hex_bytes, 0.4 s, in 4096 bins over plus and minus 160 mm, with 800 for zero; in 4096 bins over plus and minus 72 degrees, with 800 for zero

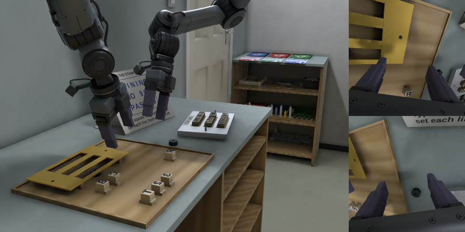R -60 302 1065, -16 93 -34, 39 38 84, 74. L -138 302 899, 16 93 34, 39 -37 84, 74. Base. Camera 382, 0 28 96, 100 1 0

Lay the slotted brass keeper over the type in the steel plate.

800800800800800800367800800800800800800357948D89800
